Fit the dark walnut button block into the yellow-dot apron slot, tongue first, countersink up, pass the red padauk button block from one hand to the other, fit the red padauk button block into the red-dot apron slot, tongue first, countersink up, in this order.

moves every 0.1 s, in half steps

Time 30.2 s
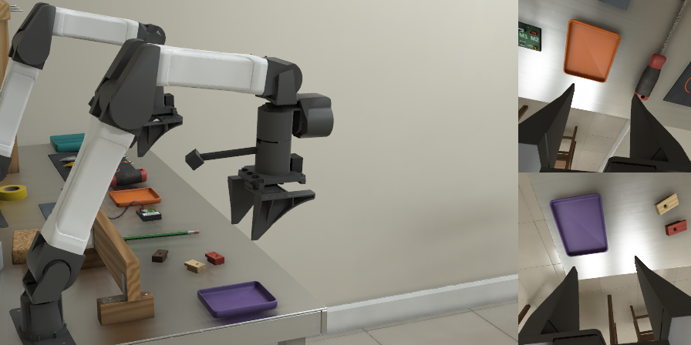C516 R494626583497600500457499590075 L430627716497600498457501590075

R500500500500500500496
R477506521500510502500
R442514556502526504496
R412522580502540508500
R402522590502544508497
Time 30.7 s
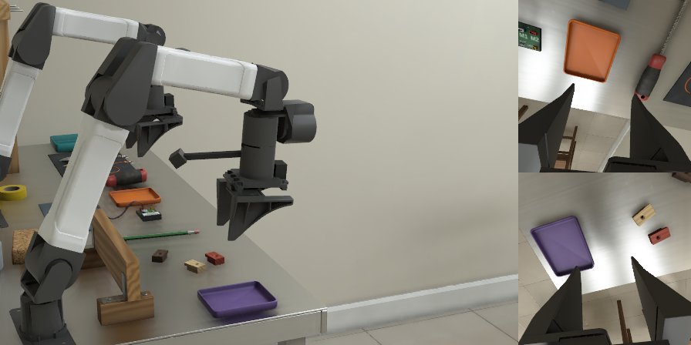C516 R483630594493600500474498597064 L430627716497600498457501590075

R406522586502544508500
R410522582500542508500
R417526578500538508500
R421530575502536508496
R427532565502534506500
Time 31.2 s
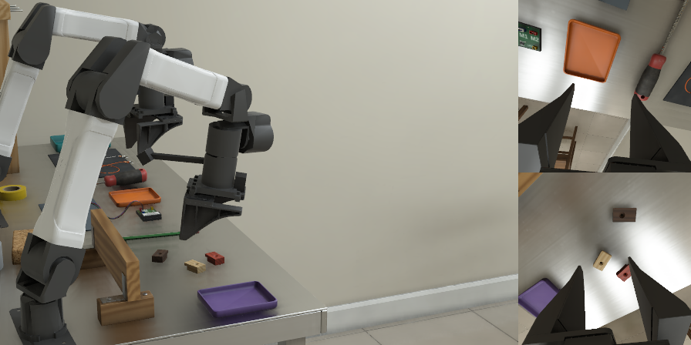C516 R465637612487599502506499600060 L430627716497600498457501590075

R436530555502530506500
R448524542500522506500
R463520528500514506500
R475514517498508504500
R484512509498504504500
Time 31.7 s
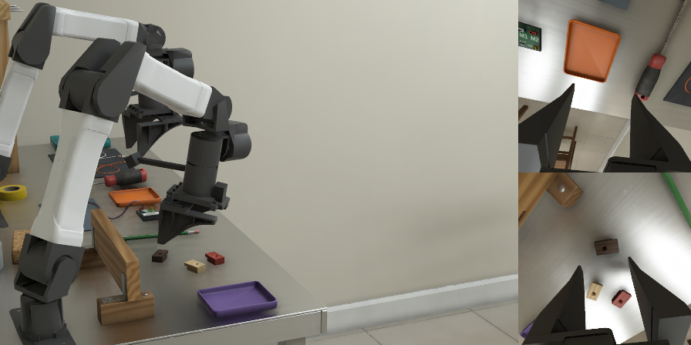C516 R456641619484599503520500598060 L430627716497600498457501590075

hold
hold
R492512502500502504497
R490522504
R486536505500502502497
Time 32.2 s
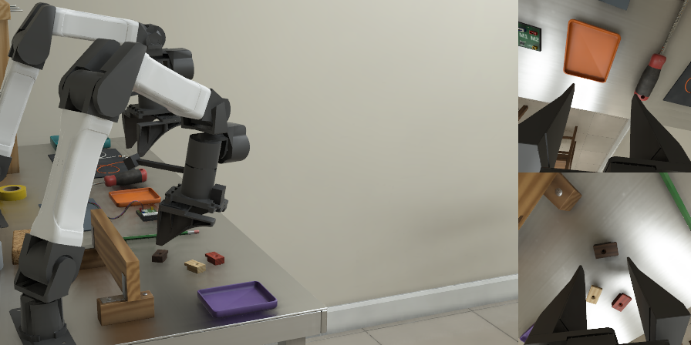C516 R456643620484599504520500598054 L430627716497600498457501590075

R484544507500502502500
R482546507500504502490
R484544505
R486538503500502504500
R490526502
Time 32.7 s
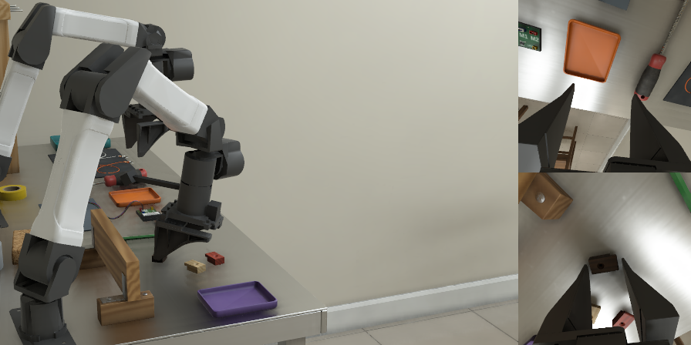C516 R454651621484599505522499598044 L430627716497600498457501590075

hold
hold
R492508500498500504460
R492508500498500504460
R492508500500500502466
hold
R492508500
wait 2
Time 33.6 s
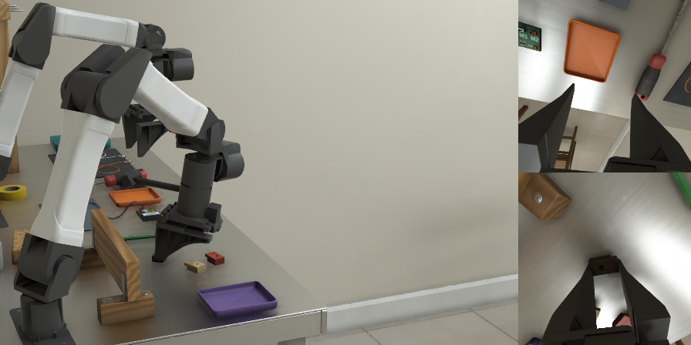C516 R454651621484599505522499598034 L430627716497600498457501590075

R494502494498480502500
R495496488498458500500
R495494486496438500500
R497494488498428498500
R497496486498418500500
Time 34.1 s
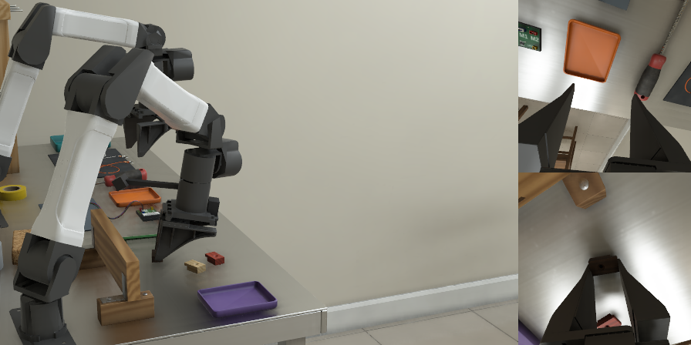C516 R452650618484599497483500598034 L430627716497600498457501590075

R497498482498412500500
R495500480498406500500
R495500480498404500500
R495496480498406498500
R497494480498408498500
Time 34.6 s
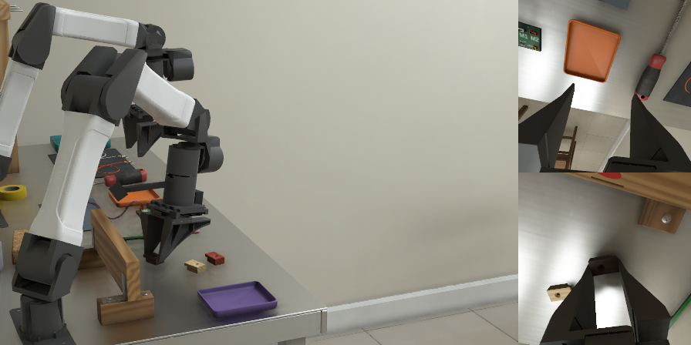C516 R451649613490599487421500561034 L430627716497600498457501590075

R497496484500412496500
R497498484500418496500
R497502486502428496500
R500504492502440496500
R500506496502462498500
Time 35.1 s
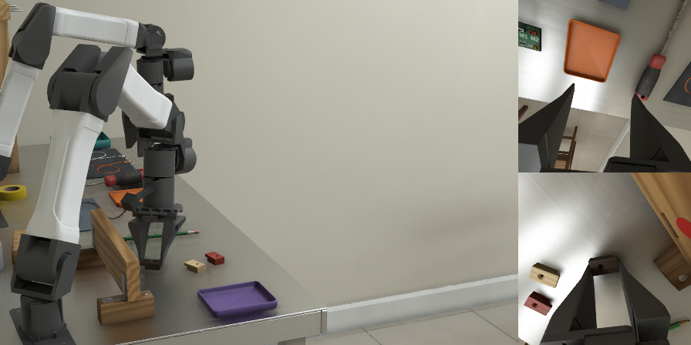C516 R451651611500599484400501509034 L430627716497600498457501590075

R500504500502482498519
hold
hold
R502500502
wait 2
R500496500500520500500
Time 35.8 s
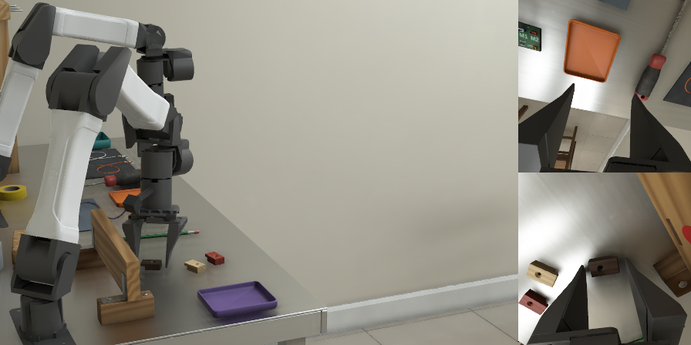C516 R451651610500599484400501506053 L430627716497600498457501590075

R498494498498546504500
R498490500498570504500
R504490502498582504500
R508488502500590504500
R508486502502598504500
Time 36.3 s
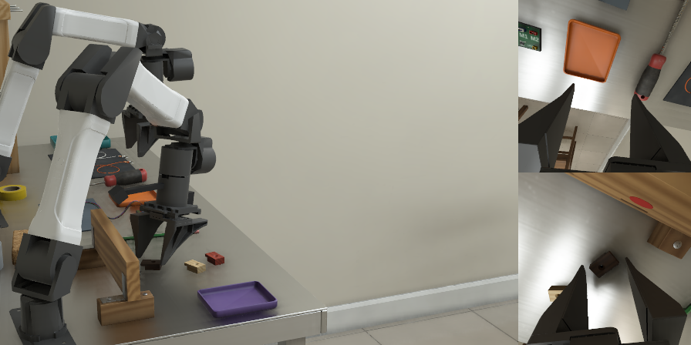C516 R451649610489598486420499560053 L430627716497600498457501590075

R506490504502600502500
R504492502502600502500
R502492500502594504500
R504492500502590504500
R506494502502580502500
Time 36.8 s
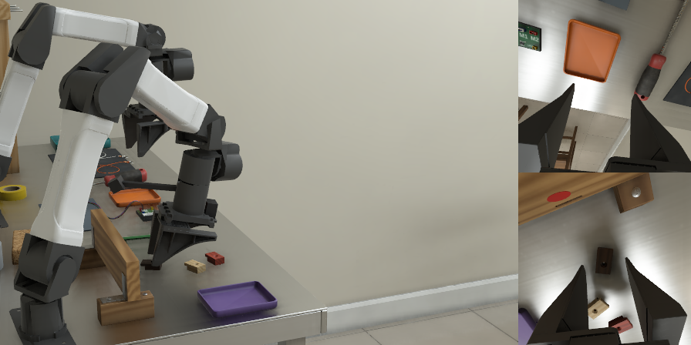C516 R452649610480598498483499599053 L430627716497600498457501590075

R504500502502566502500
R502500502502540502500
hold
hold
R500496500504504500500
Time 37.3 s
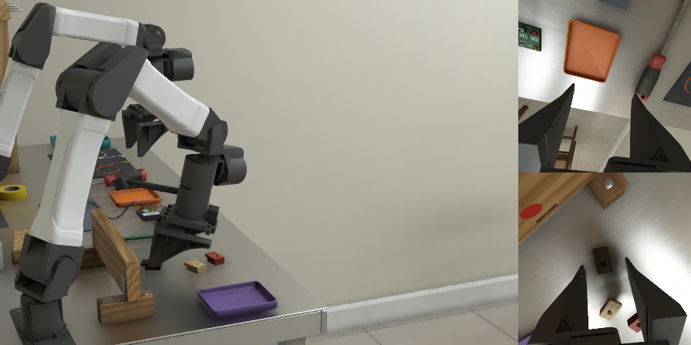C516 R452649610479598502506500600053 L430627716497600498457501590075

hold
hold
R496508498500504500481
R494520496498504500460
R494518496498502500460
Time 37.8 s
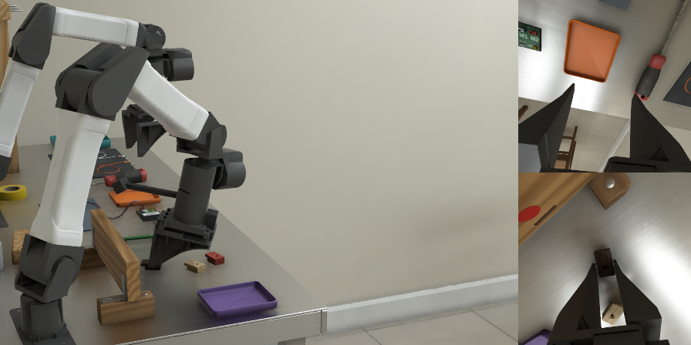C516 R451651610479598502507500600019 L430627716497600498457501590075

R498510498500502500477
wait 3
R505484482496498500500
R510460464494496500500
R510456442490492500500
R513464434490490500500
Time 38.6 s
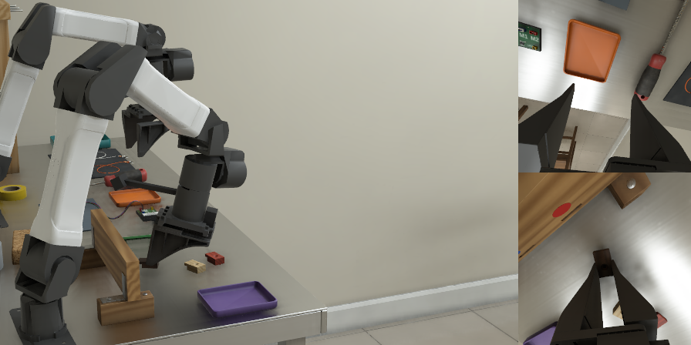C516 R451647603477597496504505600019 L430627716497600498457501590075

R512480444492492500500
R510490458494494500500
R503496472
R499498482496498500500
hold
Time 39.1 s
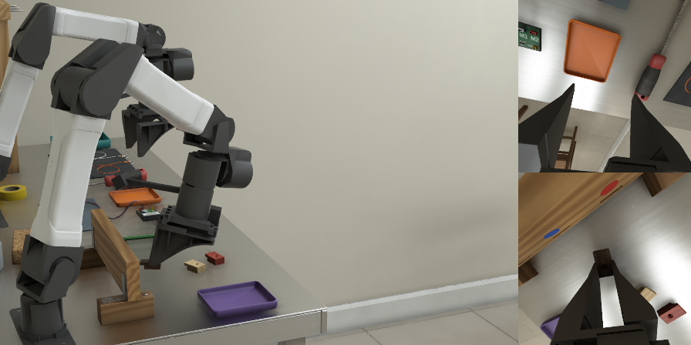C516 R453645596478597491500509600019 L430627716497600498457501590075

hold
R502490452504478500500
R506484412508458500500
R509480388510444500500
R507480394512446501500
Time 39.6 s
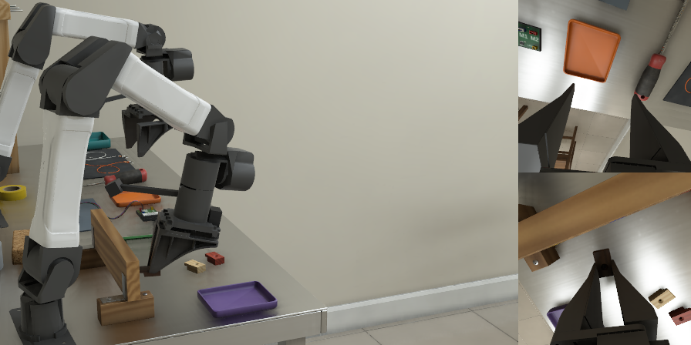C516 R455643582480597491475504597019 L430627716497600498457501590075

R495486424508462500500
R482494455
R475496477498494502500
R477496483498498504500
R485496487
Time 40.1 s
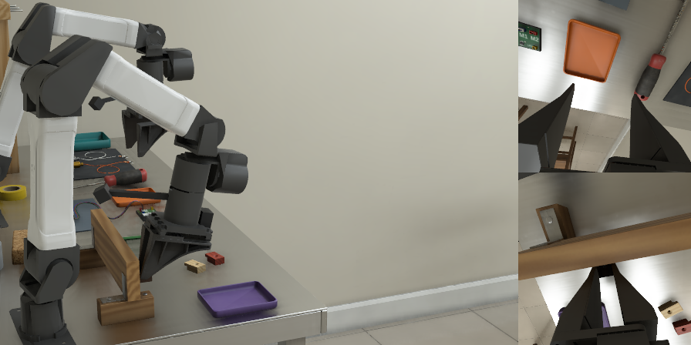C516 R452642574480598491464501593019 L430627716497600498457501590075

R490496492498500502500
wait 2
R482502499498500506500
R474504503498500508500
R472504501496500510500
R470498495493500512500
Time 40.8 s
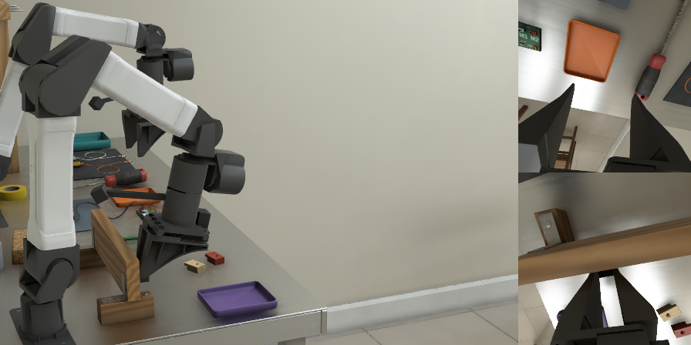C516 R450642575479597490463501593019 L430627716497600498457501590075

R459486480485500517500
R441474465477500525500
R424464457478500535500
R410456450482502543500
R408458448486502545500
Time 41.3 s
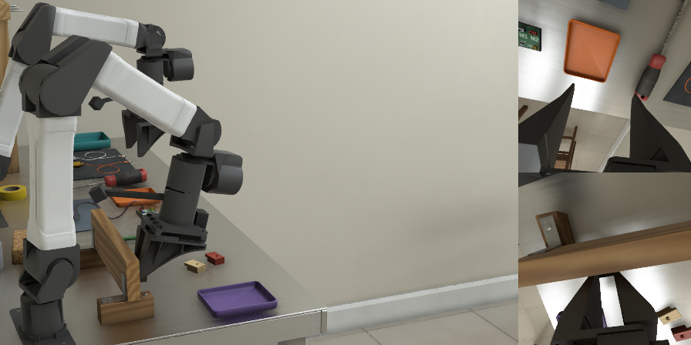C516 R449642574478597489463502593019 L430627716497600498457501590075

R410460448486502543500
R406458446480502543500
R402456442472500543500
R402456440470500543500
hold
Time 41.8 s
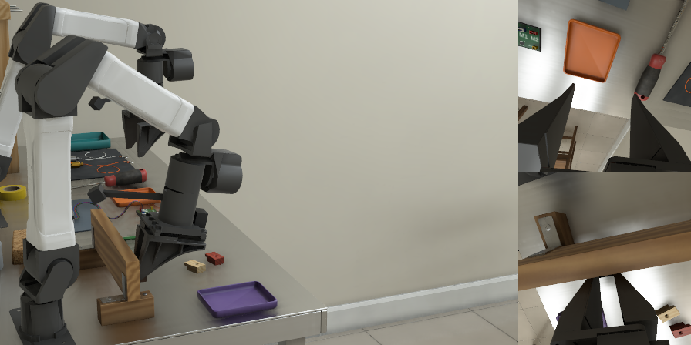C516 R449642574479597491463500593019 L430627716497600498457501590075

hold
R416464450476500537500
R430472461481500529500
R443480472485500521500
R459486482489500516500
R467490487493500512500
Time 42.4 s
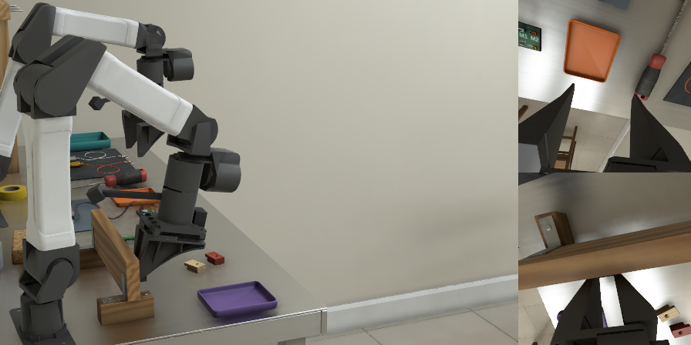C516 R449642574480598491463501593019 L430627716497600498457501590075

R472490491496500510517
R472490491
hold
R478492493498502508500
hold
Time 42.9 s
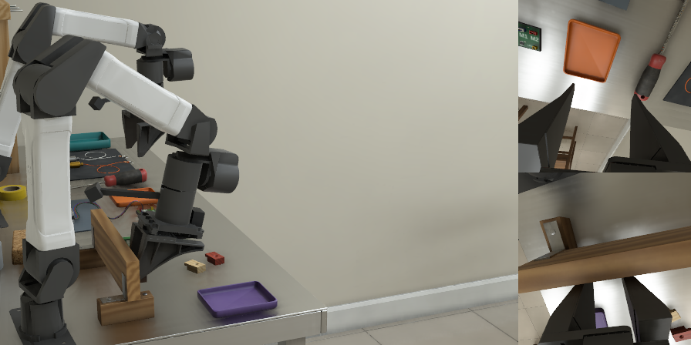C516 R448641574479597489463502593036 L430627716497600498457501590075

hold
R508484504500500504500 L526502451497520488495
R531474513500502502506 L552504402495540474490
R549468532506510502500 L568508365493552468500
R556472544512522505514 L570506355491554466494
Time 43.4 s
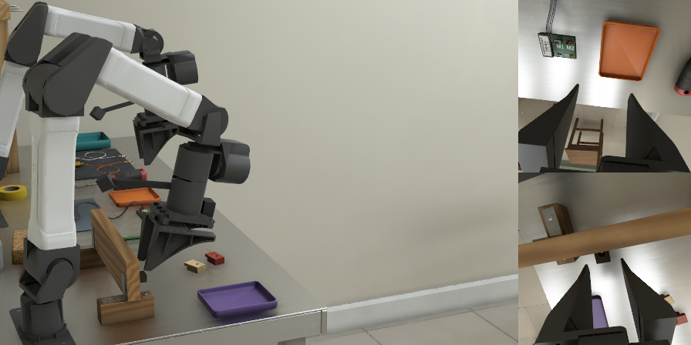C516 R454637577478597492465500594050 L439629699510599494479508597059

R556476554518538511500 L566504361491552466500
R557480563519552515500 L562504363491552468495
R561480569523562519500 L560512362491554470500
R569478569525566523500 L564520361491554472496
R577474565527566525500 L566518363491552472500
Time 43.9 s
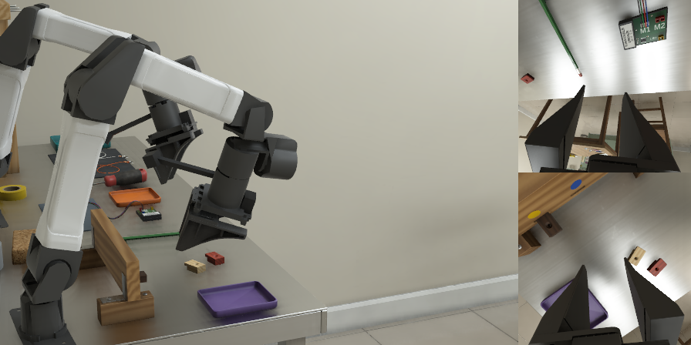C516 R468633591469593520508482598050 L454631669529593479523515596050

R588472560527566527500 L570518367493550472500
R596470552527566527500 L565518375493548472500
R600470546529564529500 L563520381493546474497
R599470536527560529500 L557520386493544474500
R589472526525552527500 L557520388493542474500
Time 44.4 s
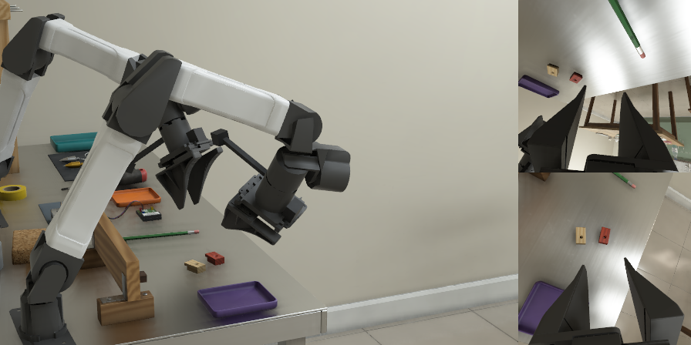C516 R490626602470579554557469576050 L467636642538585463557510581047

R569478517519538521500 L557520388493542474500
R546486510513526517500 L559522388493542476500
R524492505 L553522396493540478500
L542522410493534480497
R508498500 L529518431495526484497
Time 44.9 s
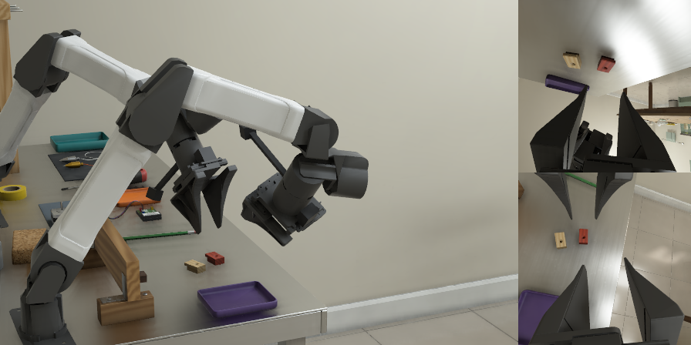C516 R497623604473572563569469565050 L478640621539576448579502562044

L518514453496518490500
R506500500 L511510470
L507506482
hold
hold
L500526500500506502500
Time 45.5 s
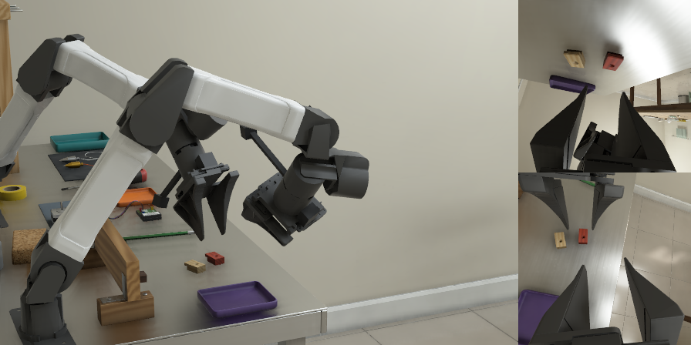C516 R497623604473572563569469565050 L479641617539575446581500558044

L498546510500506504495
L494556510500508506500
L493560516500506506493
L497556516500504506500
L497552514
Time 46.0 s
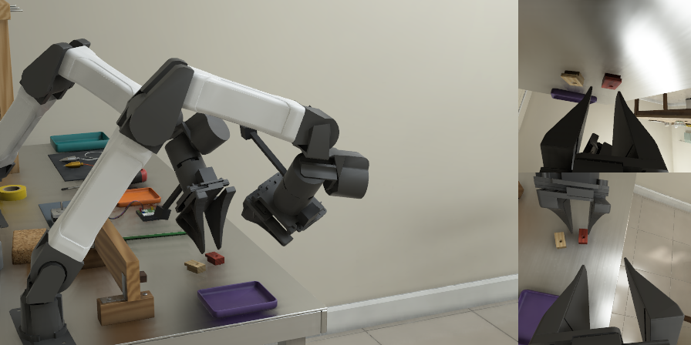C516 R497623604473572563569469565050 L478648619535575444584502555032

L498540510
hold
hold
L498518502500502502468
hold
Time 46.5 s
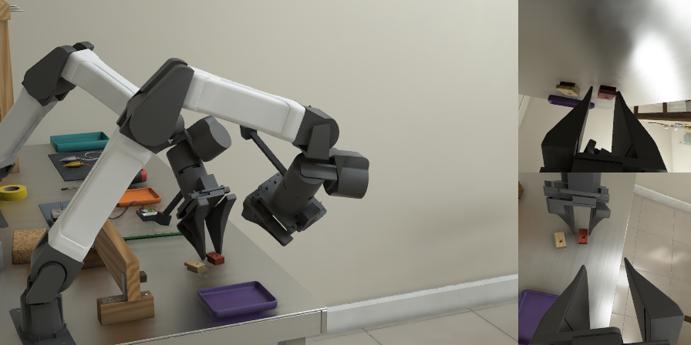C516 R497623604473572563569469565050 L478651620535575444583502555021

hold
hold
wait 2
R475512521497506522500 L504470506498498498500
R448522542490508542497 L510424510496496494500
R434526549488510550500 L505398518494496492500
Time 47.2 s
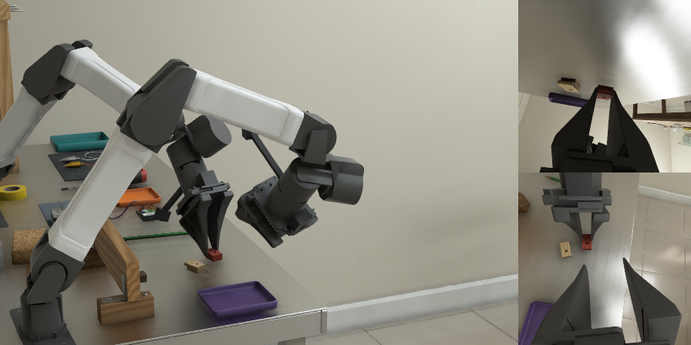C516 R492625608465570562575481564047 L478648621534576445583503556019

R438522547490508546500 L505390522493496488500
R452516534492506536500 L507402520491496486500
R469512523495504526500 L507424514493496486500
R482508511 L502456508
hold
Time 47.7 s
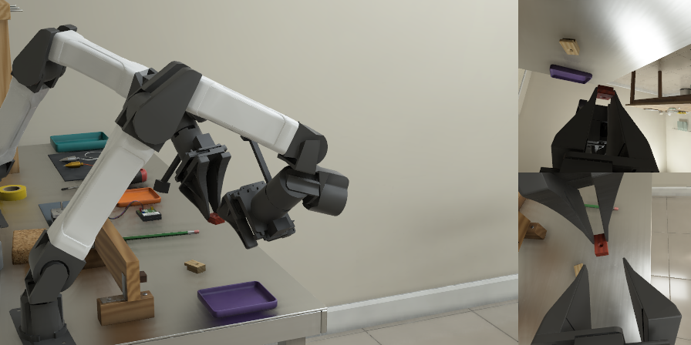C516 R485627613455566560579497561047 L479633624541571443582499558019

R492508504
hold
R492506506500502506497
R487508513502502502500
R481512521504500498496
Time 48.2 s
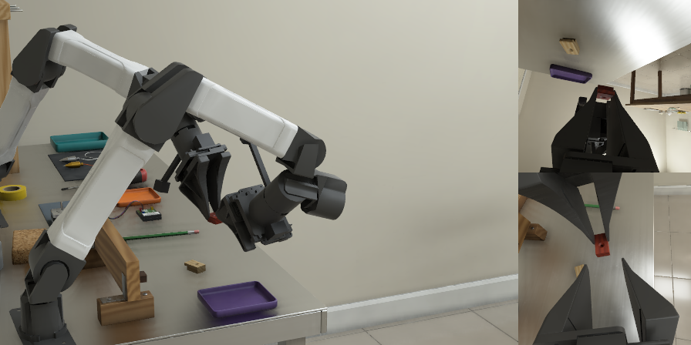C516 R484629614455566560579499561040 L479633624541571443582499558019

R477514529504500496500
R477512531504500496494
R479508529
R483504523504502496500
R487500515
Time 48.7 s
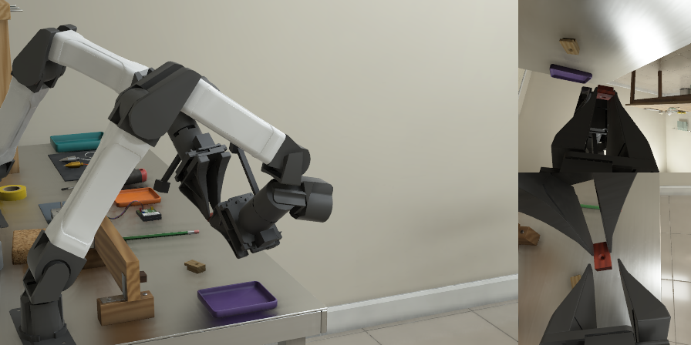C516 R480634619456566561579497561034 L479633624541571443582499558019

hold
hold
R496490504504500500466
hold
hold
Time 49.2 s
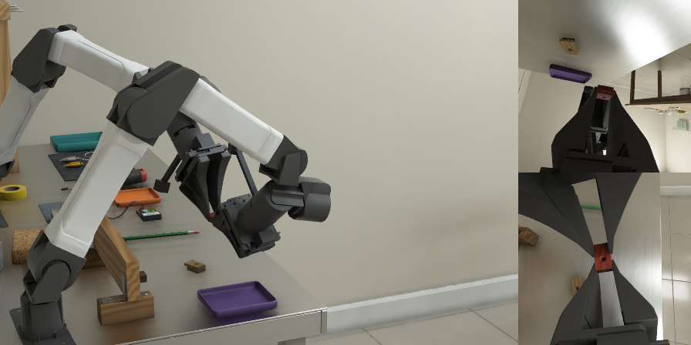C516 R480635620456566561579496561019 L479633624541571443582499558019

L496496504
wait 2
L496496504498500502509
hold
L494492504498500500517
L492488506
R492494504502496500500 L487482513500502500504
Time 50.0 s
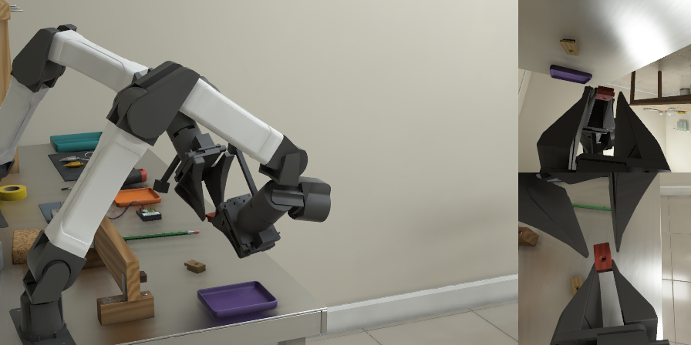C516 R480635620456566561579496561019 L479634624541571443582499558036

R486504503498490498500 L481470523498502498500
R470514505494476492500 L466460539
R450526508491458484500 L449454558
R434534507489442476500 L437458573498502500500
R426538503485432473500 L428470587
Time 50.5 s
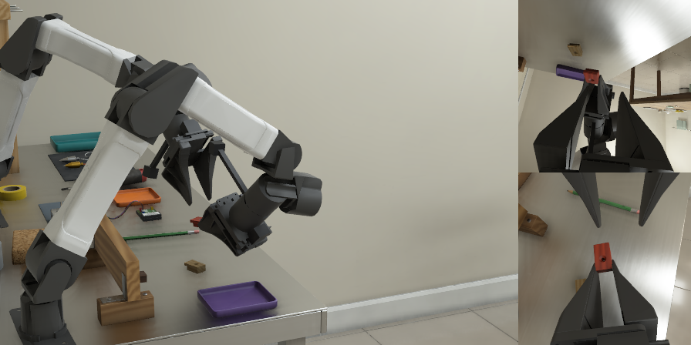C516 R471638621450573547563493577019 L471628634541571443582499557040

R426536497485426473500 L424482589498502502500
R430530491487422473500 L426488581
R435524485489422476500 L437490563498502502500
R441520481489420478500 L452490544
R449518480487422479500 L469492527498502502500
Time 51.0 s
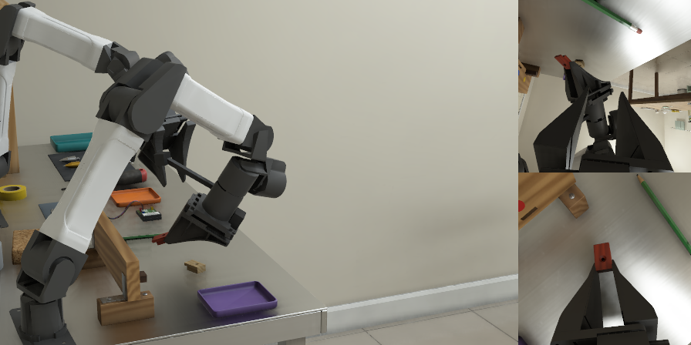C516 R455644619450586509507493600019 L458625651540571442582500557040

R455516478489424483500
R465514478491434488500
R475516483492450490500
R486520489494466494500
R492522494
